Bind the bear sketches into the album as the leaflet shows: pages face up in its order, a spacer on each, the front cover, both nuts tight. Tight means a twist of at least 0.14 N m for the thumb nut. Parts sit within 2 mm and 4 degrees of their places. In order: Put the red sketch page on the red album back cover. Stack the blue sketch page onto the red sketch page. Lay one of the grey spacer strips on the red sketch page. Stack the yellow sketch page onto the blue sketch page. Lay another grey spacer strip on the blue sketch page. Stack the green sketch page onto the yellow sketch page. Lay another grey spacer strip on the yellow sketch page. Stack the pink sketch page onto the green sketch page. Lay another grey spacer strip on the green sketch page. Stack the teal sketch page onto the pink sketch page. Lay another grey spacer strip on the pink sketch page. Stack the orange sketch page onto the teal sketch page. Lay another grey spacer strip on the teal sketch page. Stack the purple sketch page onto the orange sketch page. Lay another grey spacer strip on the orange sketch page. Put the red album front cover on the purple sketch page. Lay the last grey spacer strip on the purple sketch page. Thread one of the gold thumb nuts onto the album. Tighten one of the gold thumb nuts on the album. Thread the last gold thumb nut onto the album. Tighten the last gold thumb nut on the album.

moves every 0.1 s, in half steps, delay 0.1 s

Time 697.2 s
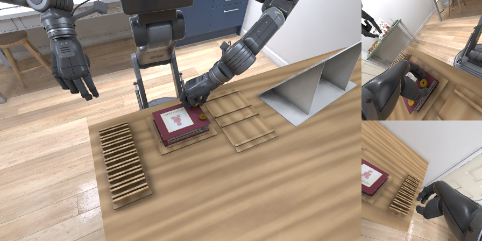C552 R434591350500600500532500405010t515534624i524559625m507559625r490540566l478539560e352540403 L508625371499600501599500516025t514474624i524434625m506433625r490458558l478459553e582561430

L501498502498428501500r501503504l501502503
L502498503498432501500i500499500l501502503
L500498504498434501500r500500502l501501503
L499498503500434500500r500500502
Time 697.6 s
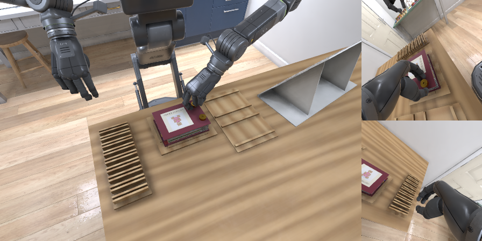C552 R434591350500600500532500405010t515534624i524559625m507559625r490540566l478539560e353540403 L508625371499600499578501563027t515474624i524433625m506432626r491461563l479462556e586558434

L498498501500426500500
L500498500500418500500r500499501l500500501
L502498499498408501500r500499501
L502498499499398498500l500499501
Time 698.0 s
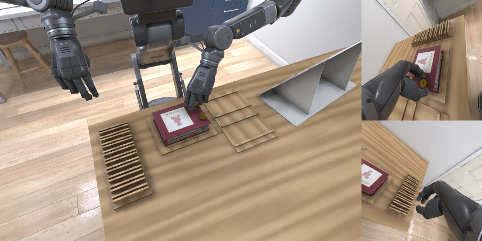C552 R434591350500600500532500405010t515534624i524559625m507559625r490540566l478539560e353540403 L508625371499600499533501594027t515474624i524432625m506432626r491461565l479462558e583567434

L500498500499390498500r499499501
L500498500499386498500e414548450
L501498502501406497500
L501498502501452497500
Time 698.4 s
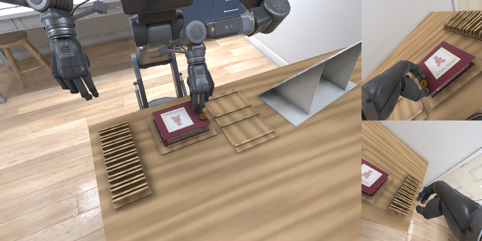C552 R434591350500600500532500405010t515534624i524559625m507559625r490540566l478539560e353540403 L508624370500600498457502590027t515474624i524432625m506432626r490460566l479461559e568577426

L502500503501486497500
L505500504
hold
hold
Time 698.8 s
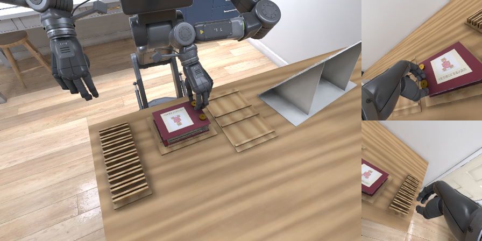C552 R434591350500600500532500405010t515534624i524559625m507559625r490540566l478539560e353540402 L508624371501600498445502584027t515474624i524432625m506432626r490460566l479461559e566578425

L498498501t500498500i500501501m500503500
L498500501500504500500t500495500i500504501m500506500
Lt500495500i500505500
L501498502500512500500t500497499i500502499m500502499
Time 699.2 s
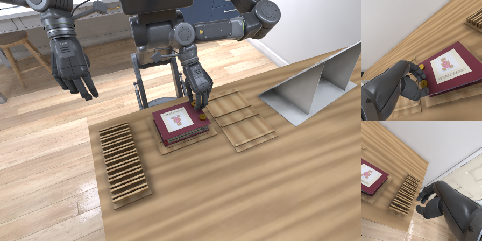C552 R434591350500600500532500405010t515534624i524559625m507559625r490540566l478539560e353540402 L508625370501600499447502585021t515472625i524435626m506436626r490460566l479461559e566578425

L501498502500548500500t501488496i499505498m500505497r500500498l500500499
L503500501501588502500t502481493i499508497m500508495r500500497l500500497e572460535
L504498502501608502500t502475491i498510497m499511495l501500497
L504496502499610503500t501473489i498511496m499513494r500500497
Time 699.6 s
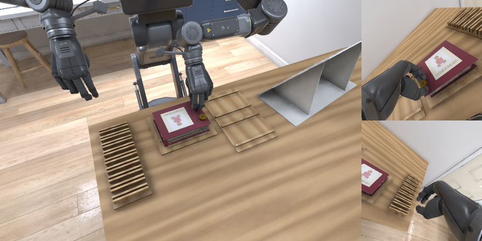C552 R434591350500600500532500405010t515534624i524559625m507559625r490540566l478539560e353540402 L508625371501600499487501599015t517468623i523439624m506437624r490460563l479461557e578571431

L501498502499604503500t500473489i498512496r500500497l501499498e553442528
L501498502499594503500t500475489l500500498e536428508
L503496501499584503500t499476490i499511496r500500497l500500498
L503496501499572503500t499478491i499510496m501512495l500500498
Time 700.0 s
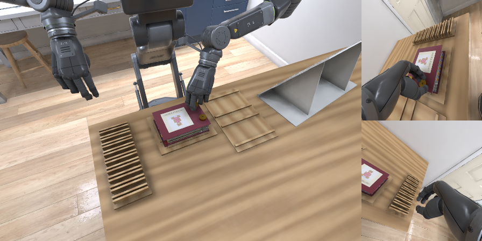C552 R434591350500600500532500405010t515534624i524559625m507559625r490540566l478539560e353540403 L508625371500600500557500582014t517467623i523439624m505437624r490460560l479461555e586558434

L502498499499564503500t499480492i499509497m501511496r500499497l500499498
L502498499498564501500t498481493i499508497m500510496l500499498
L502496499500566500500t498484494i499506498m499508497r500499498
L502498499501570502500t498482494i499507498m499509497r500499499l500499499e475520478
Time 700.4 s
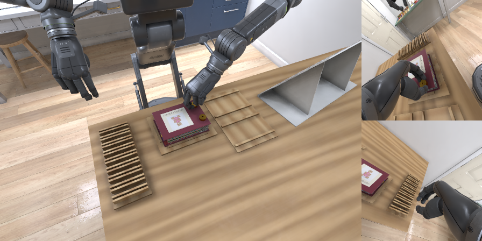C552 R434591350500600500532500405010t515534624i524559625m507559625r490540566l478539560e353540403 L508625371499600499589501546015t517468623i523439624m506437624r490459557l478460552e584555431

L500496500499572503500t498483494
L500496500499586503500t498482493r500499499l500499499
L500498500500602500500r500499499e430522445
L497498499500612500500
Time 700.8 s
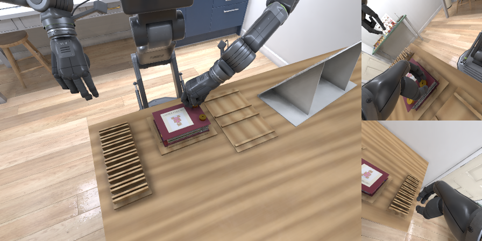C552 R434591350500600500532500405010t515534624i524559625m507559625r490540566l478539560e353540403 L508625371498600500599502489015t516468623i524439624m505437625r490458556l478458551e575560423

L497496499500612500500e401498432
L498496501502612499500t498480493i498508497m500510496r499499500
L498496501502610499500
L497496502502574499500e425490467
